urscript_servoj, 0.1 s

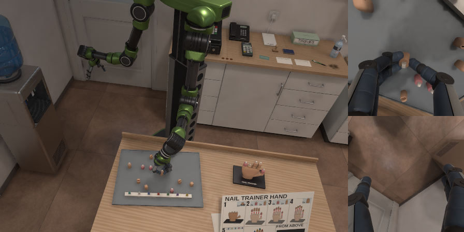R joints 59 12 79 -36 -111 -66, 248 -611 864, 0 0 -100, 100 0 0, 126, tips 0 -75 146, 12 74 147, -12 74 147. L joints 34 3 98 31 -75 128, 485 422 910, 0 0 -100, 96 -30 0, 8, tips 0 12 144, 12 -13 146, -12 -14 146. Torso joints 735. Base. Camera 1063 1015 2182, -52 -48 -71, -72 69 6
servoj([1.0238, 0.2067, 1.3847, -0.6265, -1.9293, -1.1479]) # right
rq_move(0) # right
set_thumb([0.000, -0.075, 0.146]) # right
set_index([0.012, 0.074, 0.147]) # right
set_middle([-0.012, 0.074, 0.147]) # right
servoj([0.5858, 0.0564, 1.7085, 0.5415, -1.3121, 2.2356]) # left
rq_move(238) # left
set_thumb([0.000, 0.012, 0.144]) # left
set_index([0.012, -0.013, 0.146]) # left
set_middle([-0.012, -0.014, 0.146]) # left
set_torso([0.735])
set_base([0.000, 0.000, 0.0000])

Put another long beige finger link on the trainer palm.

servoj([0.6153, 0.0525, 1.7527, 0.5422, -1.3532, 2.2586]) # left
rq_move(255) # left
set_thumb([0.000, -0.001, 0.138]) # left
set_index([0.012, -0.001, 0.142]) # left
set_middle([-0.012, 0.000, 0.141]) # left
set_base([0.000, 0.000, -0.0001])
